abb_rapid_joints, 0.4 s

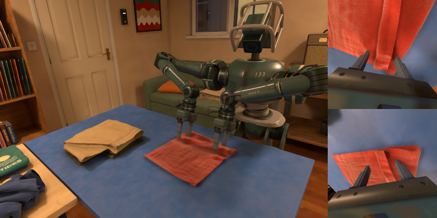R joints 118 41 -124 122 -97 64 -7, 437 -162 816, 30 -1 -95, -95 4 -30, 70. L joints 110 18 -112 112 84 -69 3, 423 21 815, 30 -2 -95, -95 4 -30, 70. Torso joints 245. Base. Camera 1146 369 1311, -68 -63 -37, -66 75 -6
T_ROB_R: MoveAbsJ [118.0,40.7,-123.5,121.5,-97.4,64.1,-7.4], vmax, fine, tool0;
T_ROB_R: g_MoveTo 69.6;
T_ROB_L: MoveAbsJ [110.2,17.6,-111.9,112.4,84.4,-68.7,2.8], vmax, fine, tool0;
T_ROB_L: g_MoveTo 70.3;
Set_torso [244.8];
Set_base [0.0,0.0,0.0];

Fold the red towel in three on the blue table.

T_ROB_R: MoveAbsJ [117.3,40.0,-123.6,119.6,-100.5,63.2,-7.2], vmax, fine, tool0;
T_ROB_L: MoveAbsJ [109.9,17.1,-112.7,110.5,81.4,-68.1,2.6], vmax, fine, tool0;
